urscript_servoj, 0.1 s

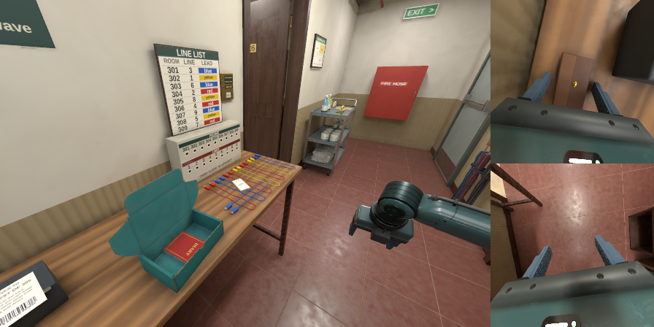R joints 69 68 -75 111 60 -83 75, 480 -366 910, 33 -20 -92, -52 -86 1, 82. L joints 56 90 -86 55 132 -61 -82, 336 683 835, 32 -20 -93, -53 -84 0, 78. Torso joints 378. Base. Head 0 27. Camera 120 -2 1336, 89 0 -45, 0 -100 0
servoj([1.2122, 1.1854, -1.3083, 1.9400, 1.0387, -1.4510, 1.3049]) # right
rq_move(64) # right
servoj([0.9775, 1.5712, -1.4991, 0.9649, 2.3085, -1.0594, -1.4304]) # left
rq_move(74) # left
set_torso([0.378])
set_base([0.000, 0.000, 0.0000])
set_head([-0.0020, 0.4714])

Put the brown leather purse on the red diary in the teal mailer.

servoj([1.2149, 1.1808, -1.3079, 1.9386, 1.0390, -1.4571, 1.3058]) # right
servoj([0.9722, 1.5576, -1.5051, 0.9553, 2.3084, -1.0544, -1.4290]) # left
rq_move(86) # left
set_base([0.000, 0.000, -0.0001])
